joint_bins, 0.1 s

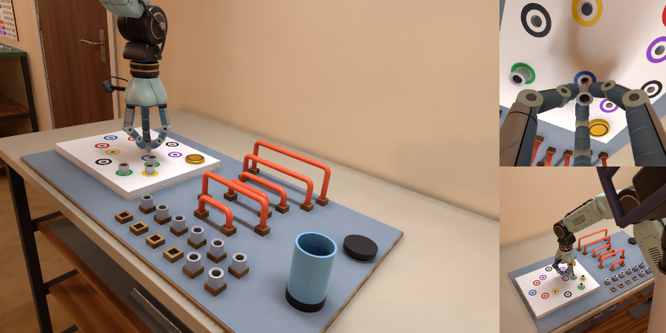R joints -17 27 98 -4 47 18, 477 144 73, 1 -1 -100, 100 1 1, 15, tips 0 -14 145, 14 8 146, -14 7 146. Torso joints 256. Base. Camera 51 -501 362, 72 57 -40, 65 -75 9

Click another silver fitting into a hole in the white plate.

128 128 128 128 128 128 1 128 127 128 130 129 128 126 129 128 128 128 128 128
